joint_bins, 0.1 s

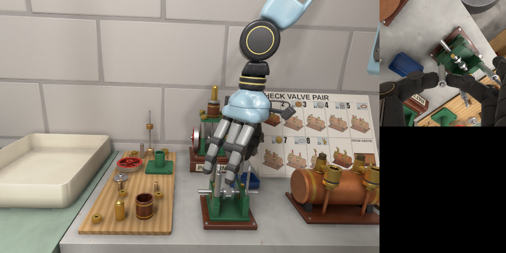R joints -6 58 39 119 -71 32 -57, 477 346 134, -3 2 -100, -91 42 4, 8, tips 0 -18 158, 30 95 176, 0 14 160, -30 95 177. Torso joints 772. Base. Camera -63 310 376, 91 29 -29, 32 -95 4

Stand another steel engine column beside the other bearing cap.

126 130 126 127 125 126 130 0 128 128 128 128 128 128 128 129 128 128 128 128 128 128 128 128
